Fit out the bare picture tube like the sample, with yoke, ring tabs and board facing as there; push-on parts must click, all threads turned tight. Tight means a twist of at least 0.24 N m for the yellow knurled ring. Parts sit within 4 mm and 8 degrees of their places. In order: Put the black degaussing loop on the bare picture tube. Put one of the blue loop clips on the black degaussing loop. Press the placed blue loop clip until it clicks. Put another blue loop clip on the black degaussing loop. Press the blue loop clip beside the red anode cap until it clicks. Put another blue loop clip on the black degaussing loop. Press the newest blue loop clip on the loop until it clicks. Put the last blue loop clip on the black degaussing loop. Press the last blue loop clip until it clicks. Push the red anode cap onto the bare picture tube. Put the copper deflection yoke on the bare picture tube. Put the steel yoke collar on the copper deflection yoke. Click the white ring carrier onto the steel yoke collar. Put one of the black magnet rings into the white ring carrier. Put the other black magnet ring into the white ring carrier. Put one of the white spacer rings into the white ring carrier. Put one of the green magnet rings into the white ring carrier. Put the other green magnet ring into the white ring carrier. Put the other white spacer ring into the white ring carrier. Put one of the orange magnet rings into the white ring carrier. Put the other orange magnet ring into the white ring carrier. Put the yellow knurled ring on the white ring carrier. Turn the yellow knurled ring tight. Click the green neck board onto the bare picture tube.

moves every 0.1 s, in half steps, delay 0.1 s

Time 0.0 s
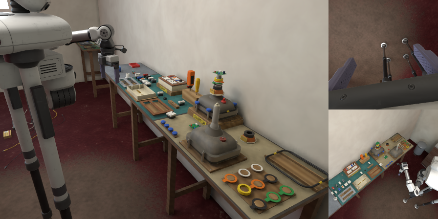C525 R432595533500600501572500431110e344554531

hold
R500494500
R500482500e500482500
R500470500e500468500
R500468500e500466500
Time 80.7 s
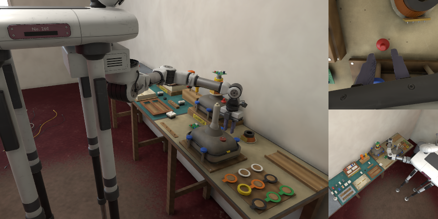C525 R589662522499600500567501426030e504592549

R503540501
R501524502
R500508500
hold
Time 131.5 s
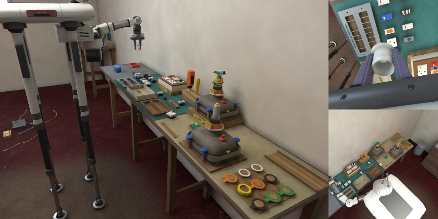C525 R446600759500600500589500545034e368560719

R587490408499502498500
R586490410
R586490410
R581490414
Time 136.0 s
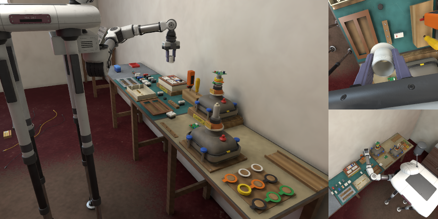C525 R512595637500600500590500544034e423554637

B493453499
B493453499
B493453500
B494453500
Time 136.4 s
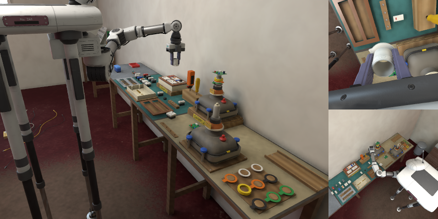C525 R519595617500600500590500544034e430554618

B494453500
B493453499
B493453500
B493452500
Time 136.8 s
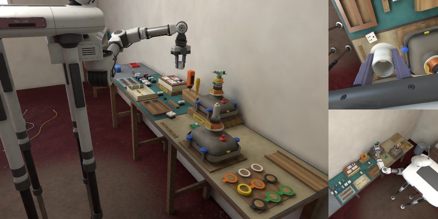C525 R526595598500600500590500544034e436554599

B494453500
B494453499
B494454499
B493454500
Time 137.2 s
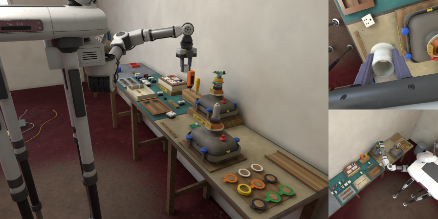C525 R533595579500600500590500544034e443554579

B493455500
B494456500
B494457499
B494457499
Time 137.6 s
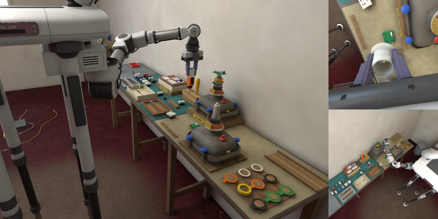C525 R539595560501600500590500544034e449554561

B494458500
B494459500
B494461500
B495462500
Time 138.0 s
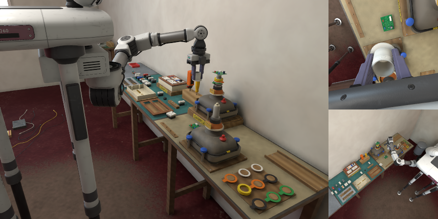C525 R544595543500600500590500544034e455554543

B495463500
B495464499
B495465499
B496467500
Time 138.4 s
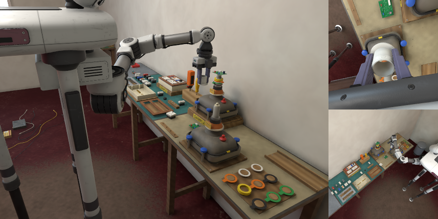C525 R550595528500600500590500543034e460554528

B496468500
B496470500
B496471500
B496473500
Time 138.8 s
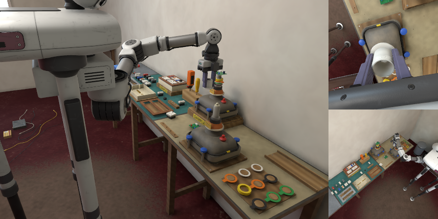C525 R554595515500600500590500543034e465554515

B496475500
B497477500
B497479500
B497480499
